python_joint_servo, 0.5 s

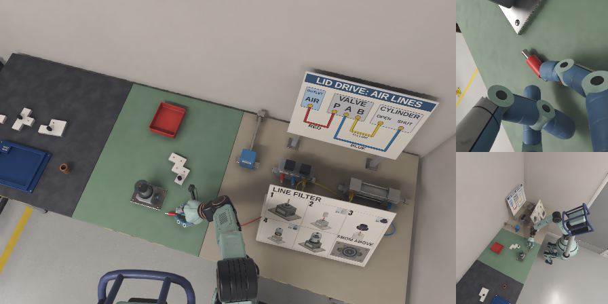R joints -22 20 111 65 49 52, 371 353 37, -12 74 -66, 10 -65 -75, 26, tips 0 29 102, 15 8 146, -15 9 146. Torso joints 154. Base. Camera 134 66 1408, 37 11 -92, 28 -96 0
arm.servo_j([-0.377, 0.357, 1.935, 1.143, 0.854, 0.905])
arm.gripper.move(0.026)
arm.move_thumb(0.000, 0.029, 0.102)
arm.move_index(0.015, 0.008, 0.146)
arm.move_middle(-0.015, 0.009, 0.146)
torso.move(0.154)
base.move(0.000, 0.000, 0.000)

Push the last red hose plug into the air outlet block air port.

arm.servo_j([-0.385, 0.422, 1.939, 1.206, 0.821, 0.821])
arm.gripper.move(0.027)
arm.move_index(0.015, 0.010, 0.147)
arm.move_middle(-0.015, 0.011, 0.147)
